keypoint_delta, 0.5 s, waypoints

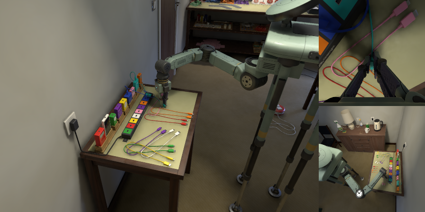R 22 849 1214, 1 100 -4, 87 1 49, 8. Base. Camera 872, 0 58 81, 100 0 0

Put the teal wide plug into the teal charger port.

R504478500508500503492500497 B500500500
